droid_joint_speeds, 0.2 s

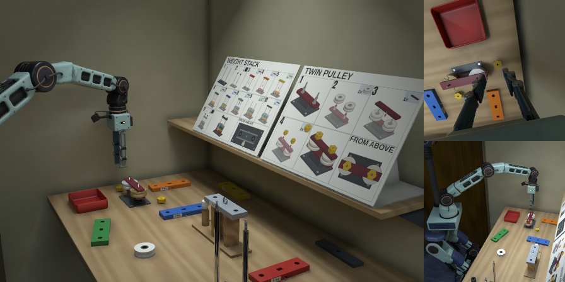R joints -15 57 -4 50 4 74 29, 677 154 130, 0 1 -100, 30 96 1, 44. Torso joints 310. Camera -325 -1220 628, 72 65 -25, 67 -74 0

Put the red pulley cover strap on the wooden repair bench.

[-0.06, -0.17, -0.36, 0.29, 0.28, -0.11, 1.64, 0.68, 0.000]
